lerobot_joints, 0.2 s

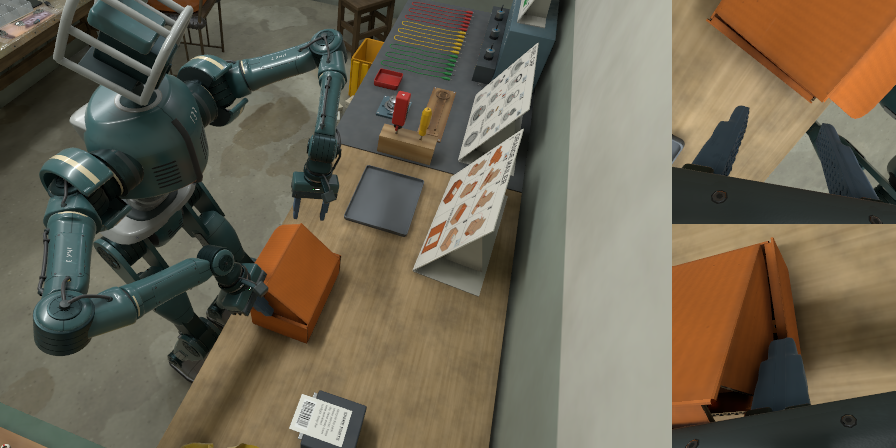R joints 97 49 -116 127 -126 58 -99, 436 -143 96, 44 17 -88, 19 -98 -10, 0. L joints 114 38 -115 111 112 -67 9, 402 112 174, -7 -16 -98, -82 -55 15, 59. Torso joints 385. Base. Camera 804 -584 1100, -27 58 -77, 88 47 5
{"right_j1.pos": 97.5, "right_j2.pos": 49.0, "right_j3.pos": -115.6, "right_j4.pos": 126.6, "right_j5.pos": -125.8, "right_j6.pos": 57.8, "right_j7.pos": -99.5, "right_grip.pos": 0, "left_j1.pos": 113.7, "left_j2.pos": 38.2, "left_j3.pos": -115.2, "left_j4.pos": 111.5, "left_j5.pos": 112.0, "left_j6.pos": -67.4, "left_j7.pos": 8.9, "left_grip.pos": 53, "t1.pos": 384.6, "forward.pos": 0.0, "left.pos": 0.0, "turn_left.pos": 0.0}

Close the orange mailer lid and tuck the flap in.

{"right_j1.pos": 97.4, "right_j2.pos": 49.0, "right_j3.pos": -115.6, "right_j4.pos": 126.5, "right_j5.pos": -125.7, "right_j6.pos": 57.7, "right_j7.pos": -99.6, "right_grip.pos": 0, "left_j1.pos": 110.7, "left_j2.pos": 30.8, "left_j3.pos": -111.5, "left_j4.pos": 102.5, "left_j5.pos": 118.4, "left_j6.pos": -75.6, "left_j7.pos": -6.9, "left_grip.pos": 86, "t1.pos": 384.3, "forward.pos": 0.0, "left.pos": -0.1, "turn_left.pos": 0.0}
